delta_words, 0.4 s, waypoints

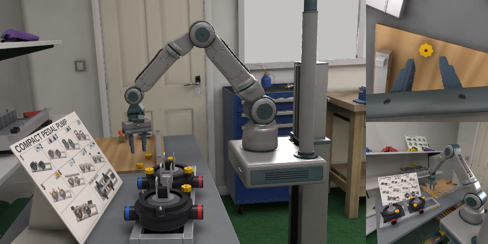R -201 447 1497, 0 100 0, -91 0 -42, 38. Base. Camera 1399, -1 22 98, 100 4 0

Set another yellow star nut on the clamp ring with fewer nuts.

R right 2 down 63 near 1 ccw 1 B500500500
